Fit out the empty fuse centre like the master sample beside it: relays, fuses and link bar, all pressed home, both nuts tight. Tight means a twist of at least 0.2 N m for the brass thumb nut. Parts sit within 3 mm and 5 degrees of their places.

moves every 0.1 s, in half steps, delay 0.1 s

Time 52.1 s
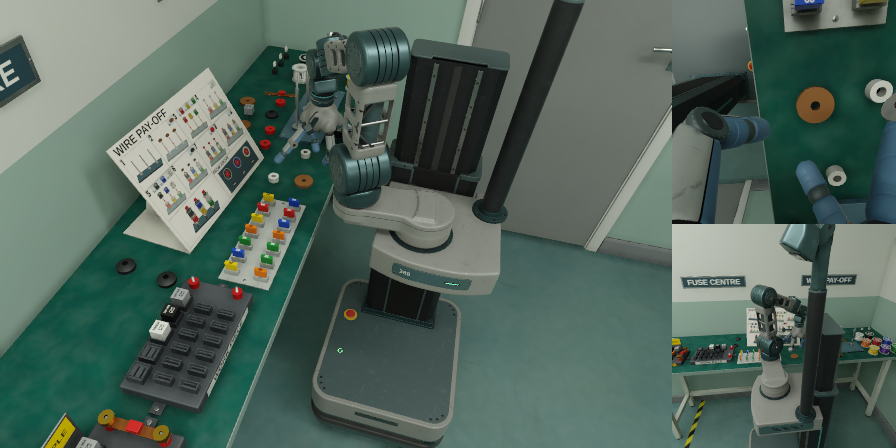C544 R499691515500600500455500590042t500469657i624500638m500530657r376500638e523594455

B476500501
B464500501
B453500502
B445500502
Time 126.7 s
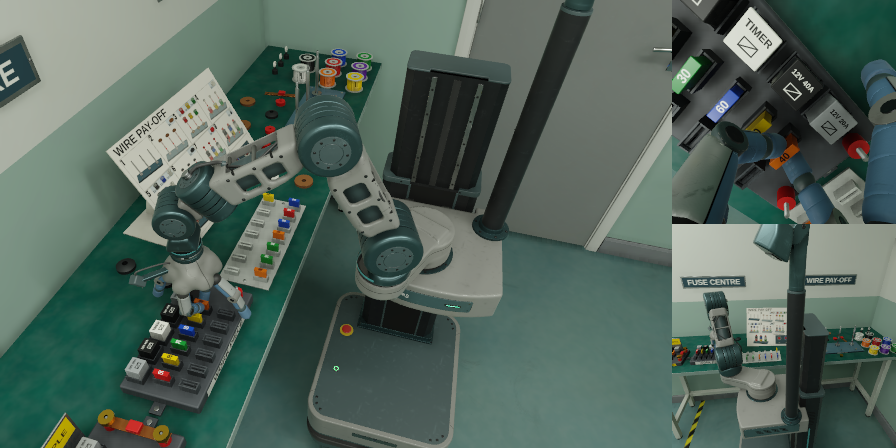C544 R440702396500600503524497597001t500490655i598500655m500510656r403500655e501601401

R500498500t500496500m500503500
hold
R500494500t500499500i502500499r498500499
R501466502t500497501i505500498m500503500r495500498
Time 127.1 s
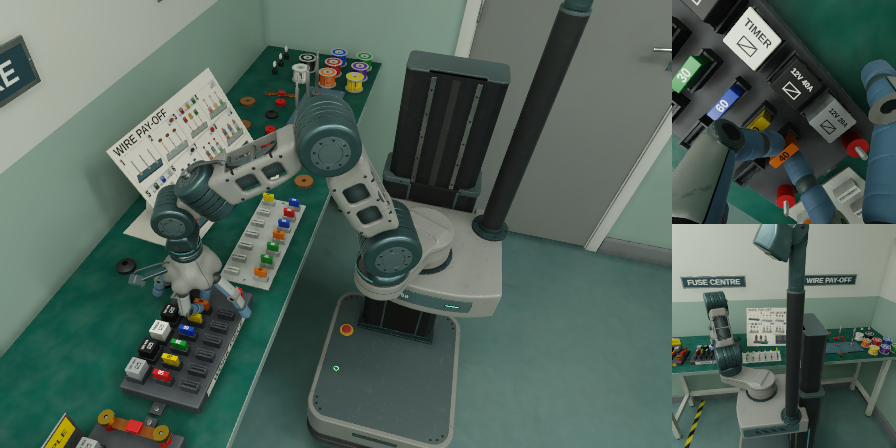C544 R440702396501600503524497597007t500487654i598500655m500513656r403500655e501601401

R509436508t500497501
R531434532501500507500i506500497m500503500r494500497
R556454557502500512500t500498501i513500492m500503501r488500493
R576484572501500514500t500498501i514500491m500503501r486500491
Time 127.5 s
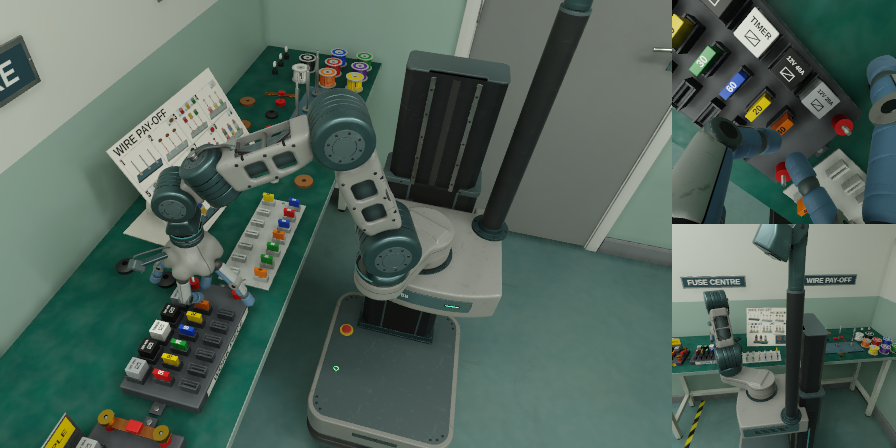C544 R442692399499600503524497597013t500484656i603500653m500516656r399500654e509597403

R583508577503500516500t500498501i514500490r487500492
R583520580504500517500t500498501i511500491m500502501r490500493
R583520580503500516500i508500493r492500494
R579518575503502513500r493500494e578502476
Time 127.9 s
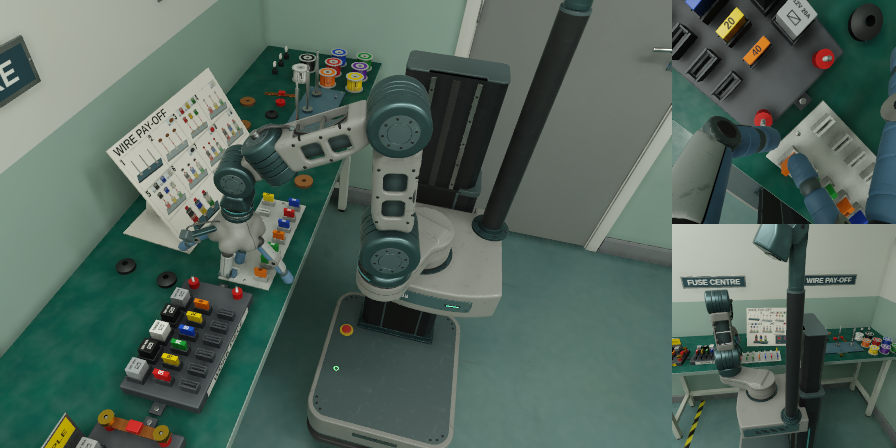C544 R458692415486599504524499597018t500482657i618500643m500518657r384500644e531593405

R571518569503502513500i503500498e558504464
R560516555503500510500e538502464
R546512545503500507500i501500499e521502472
R526506525r499500499e509500485
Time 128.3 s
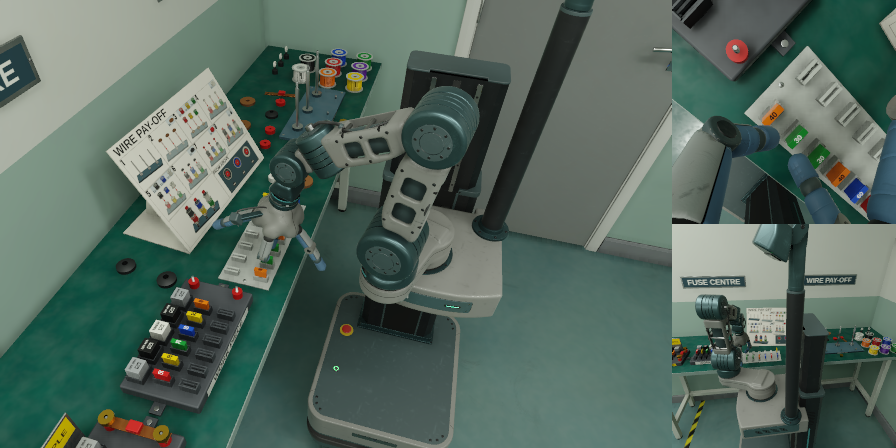C544 R473695429476597506524500597019t500481657i624500638m500519658r377500639e544594398

R509502508501502502500
hold
hold
hold
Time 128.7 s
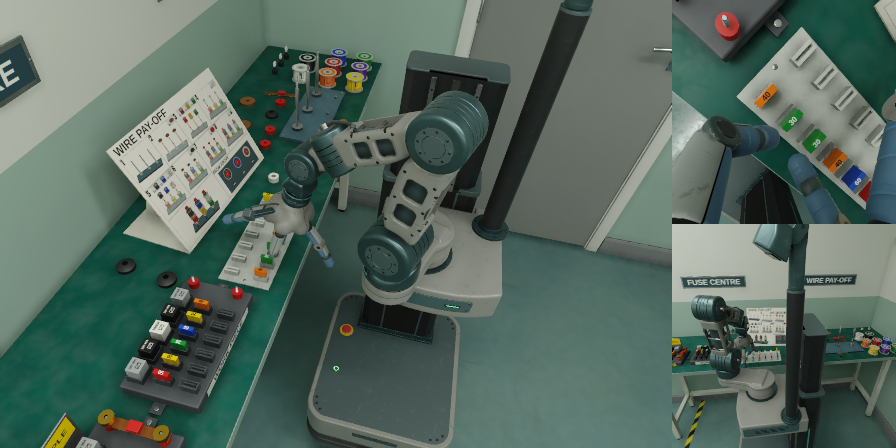C544 R476696432474596507525500597019t500481657i624500638m500519658r376500638e545594396

hold
R477522506
R458544511500498500500
R463552512
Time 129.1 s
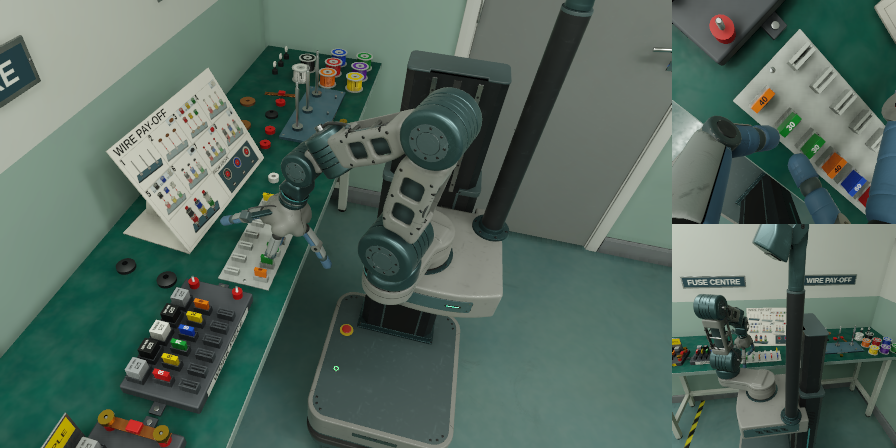C544 R473699433474596507525500597019t500481657i624500638m500519658r376500638e543594398

R484544505t500504500m500495500
R497528500500500500500e478504510
R500514500t500504500m500495500e494506502
Rt500504500m500494500e502504499
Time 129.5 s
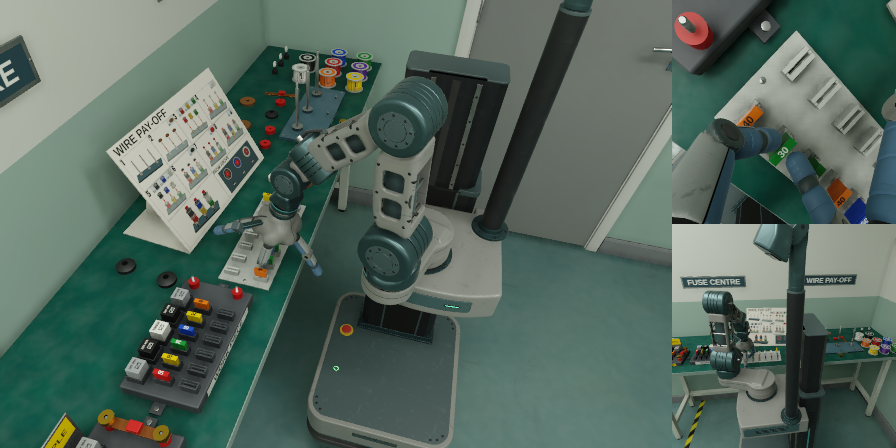C544 R470707434475597506524500597012t500484657i624500638m500515658r376500638e532594405

Rt500504500m500495500
Rt500504500m500494500
R499494498t500505497i499500501m500491495r501500501
R499460496t500515491i497500503m500476484r503500503
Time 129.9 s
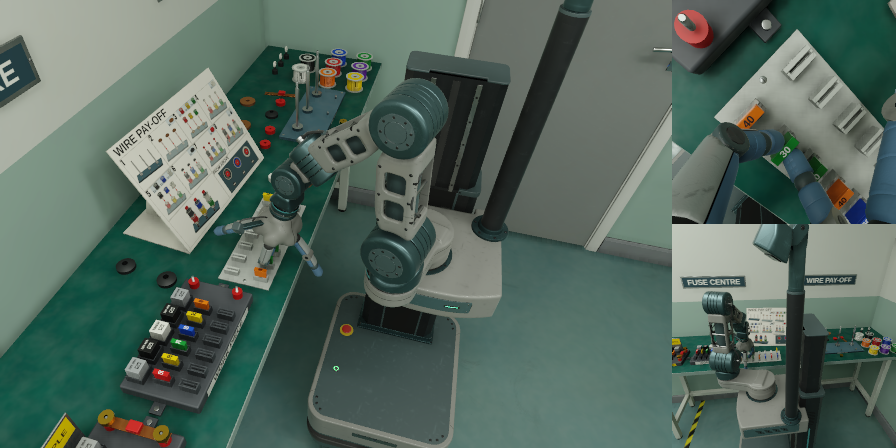C544 R470707434474596506524500597006t500487658i624500638m500512659r376500638e532594405

R494426487t500523483i493500506m500464470r506500505
R485420453t500525482i493500506m500462468r507500506
R471440416t500525483i493500506r507500505
R462468389502500499500i493500505r507500505
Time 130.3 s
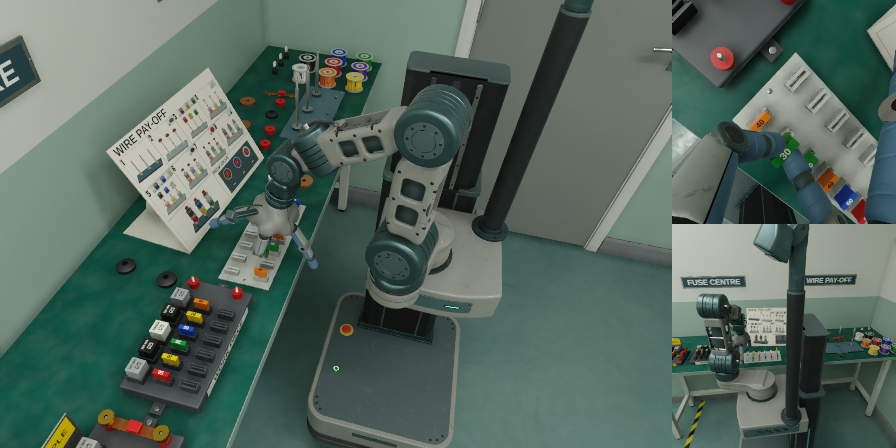C544 R468694427474596506524500597001t500489656i618500643m500509657r382500643e540594400

R460488378t500524484i493500505r507500505e492500486
R458498375i493500505r507500505
R462502374501500502500i493500505r507500505
R456502376i493500504r507500504
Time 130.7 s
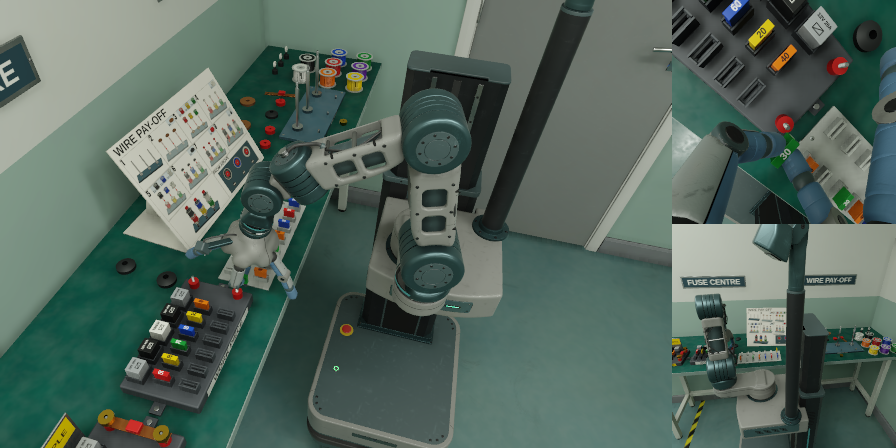C544 R459691402475597508524499597001t500489656i610500649m500509657r390500649e540594397

R458502375503500500500i497500502r507500504
R459500373r508500504
R459500376i498500501r507500504
R460502383500500500500i499500501
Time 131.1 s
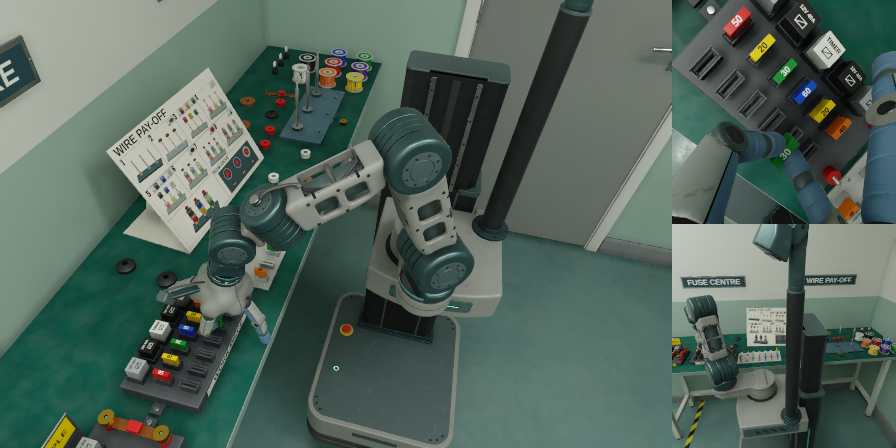C544 R450691376475596510525497597001t500489656i606500652m500509657r398500654e530598389

R463504391
R471514413
R481520441i503500498r501500500
R490518472i504500497
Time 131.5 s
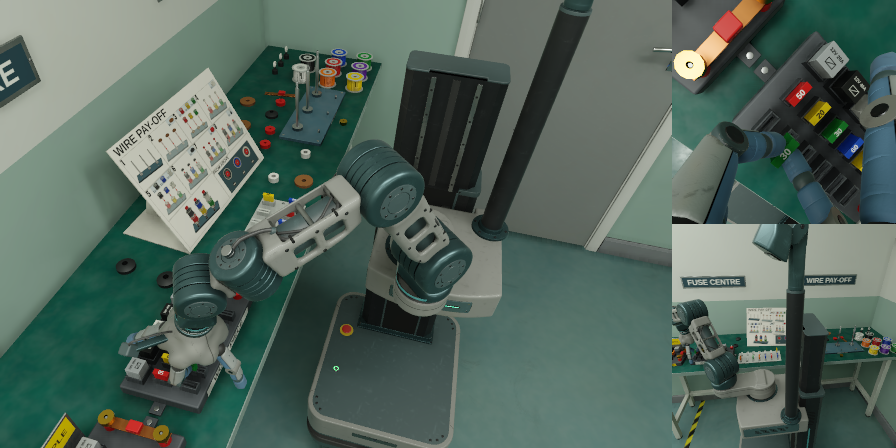C544 R444693355476597510525496597001t500489656i605500653m500509657r402500656e520604378

R495510491
hold
hold
hold
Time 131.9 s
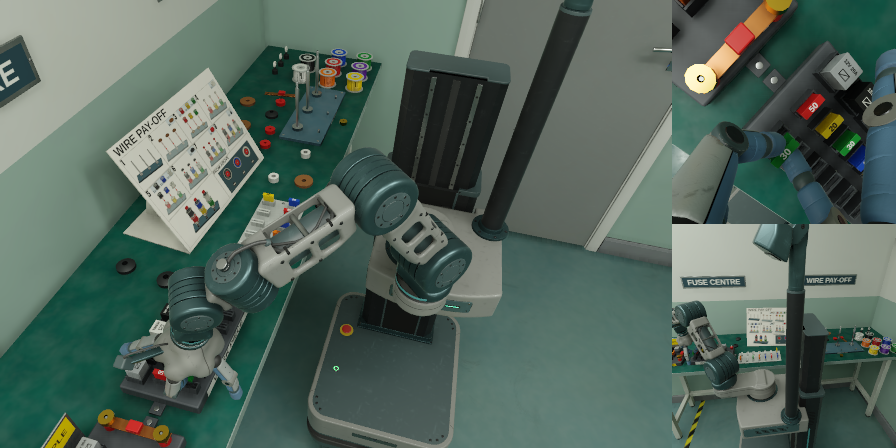C544 R443695353475596510525497597001t500489656i609500650m500509657r403500656e518606376

R501506502503500500500t500528480m500458461
R504512502t500529479m500457459
R503516500
R501520502
R500522500
